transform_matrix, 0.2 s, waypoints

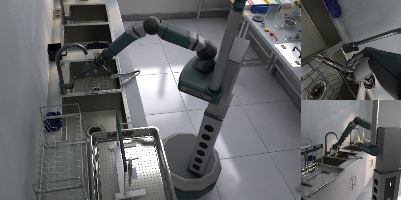R 744 215 106, 27 -26 -93, 72 70 1, 19, tips 16 27 125, 24 60 126, 7 62 126. Base. Camera -214 1374 1376, 28 -65 -71, -89 -45 7
matrix: -0.642 0.717 0.272 0.744 0.667 0.697 -0.263 0.215 -0.378 0.012 -0.926 0.106; gripper: 0.019; thumb: 0.016 0.027 0.125; index: 0.024 0.060 0.126; middle: 0.007 0.062 0.126
base: 0.000 0.000 0.000

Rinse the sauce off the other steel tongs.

matrix: -0.636 0.735 0.237 0.741 0.691 0.678 -0.251 0.216 -0.345 0.004 -0.938 0.104; gripper: 0.004; thumb: 0.016 0.031 0.124; index: 0.024 0.058 0.125; middle: 0.007 0.060 0.125
